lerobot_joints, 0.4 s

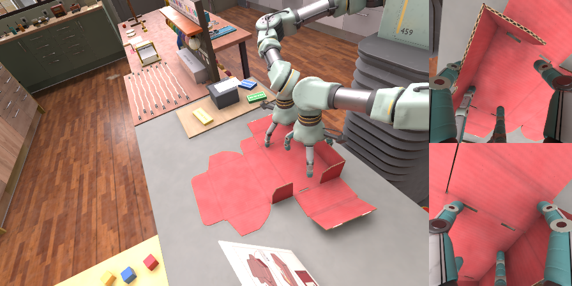R joints 81 28 -98 98 -128 95 49, 489 -110 16, 0 0 -100, -99 11 0, 139, tips 0 -78 147, 66 39 147, -67 39 147. L joints 86 15 -98 86 -121 98 95, 507 31 51, -3 0 -100, 60 80 -2, 127, tips 0 72 147, 60 -37 147, -62 -36 147. Torso joints 387. Base. Camera 864 428 650, -14 -72 -68, -89 39 -23
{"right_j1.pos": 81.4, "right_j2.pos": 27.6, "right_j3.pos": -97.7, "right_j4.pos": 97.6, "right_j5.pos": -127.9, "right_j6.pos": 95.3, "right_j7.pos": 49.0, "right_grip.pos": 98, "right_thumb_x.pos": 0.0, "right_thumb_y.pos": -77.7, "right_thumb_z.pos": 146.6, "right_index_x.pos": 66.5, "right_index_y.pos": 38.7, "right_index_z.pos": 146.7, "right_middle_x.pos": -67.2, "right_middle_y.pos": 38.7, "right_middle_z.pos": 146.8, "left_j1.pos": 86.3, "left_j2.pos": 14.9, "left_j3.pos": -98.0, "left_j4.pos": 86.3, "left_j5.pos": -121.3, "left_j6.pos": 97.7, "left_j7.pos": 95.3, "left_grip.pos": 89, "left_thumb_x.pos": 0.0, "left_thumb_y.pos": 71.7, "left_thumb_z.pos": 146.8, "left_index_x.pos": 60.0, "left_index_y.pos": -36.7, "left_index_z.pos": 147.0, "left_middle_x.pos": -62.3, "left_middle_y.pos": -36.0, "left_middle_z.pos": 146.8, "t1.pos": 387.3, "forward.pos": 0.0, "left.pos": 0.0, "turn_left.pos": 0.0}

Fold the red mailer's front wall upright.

{"right_j1.pos": 79.4, "right_j2.pos": 27.9, "right_j3.pos": -98.1, "right_j4.pos": 97.4, "right_j5.pos": -129.2, "right_j6.pos": 93.2, "right_j7.pos": 49.4, "right_grip.pos": 87, "right_thumb_x.pos": 0.0, "right_thumb_y.pos": -74.7, "right_thumb_z.pos": 147.6, "right_index_x.pos": 60.5, "right_index_y.pos": 33.8, "right_index_z.pos": 149.6, "right_middle_x.pos": -60.2, "right_middle_y.pos": 30.8, "right_middle_z.pos": 148.8, "left_j1.pos": 82.8, "left_j2.pos": 12.9, "left_j3.pos": -99.3, "left_j4.pos": 80.4, "left_j5.pos": -120.6, "left_j6.pos": 96.2, "left_j7.pos": 92.0, "left_grip.pos": 91, "left_thumb_x.pos": 0.0, "left_thumb_y.pos": 74.0, "left_thumb_z.pos": 146.8, "left_index_x.pos": 60.4, "left_index_y.pos": -36.5, "left_index_z.pos": 148.2, "left_middle_x.pos": -63.2, "left_middle_y.pos": -36.6, "left_middle_z.pos": 146.7, "t1.pos": 386.6, "forward.pos": 0.0, "left.pos": 0.1, "turn_left.pos": 0.0}
